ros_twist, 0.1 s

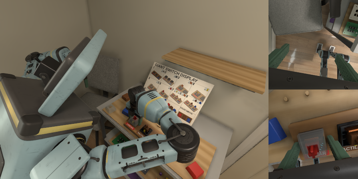R 443 -170 53, 0 0 -100, 0 -100 0, 66. L 383 309 122, 0 0 -100, 0 -100 0, 110. Base. Camera 58 -479 658, 61 52 -60, 67 -74 5

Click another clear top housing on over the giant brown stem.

right_twist: {linear: {x: -0.003, y: 0.009, z: 0.084}, angular: {x: 0.00, y: 0.00, z: 0.00}}
right_gripper: {position: 0.066}
left_twist: {linear: {x: 0.000, y: 0.000, z: 0.000}, angular: {x: 0.00, y: 0.00, z: 0.00}}
left_gripper: {position: 0.110}
cmd_vel: {linear: {x: 0.000, y: 0.000}, angular: {z: 0.00}}
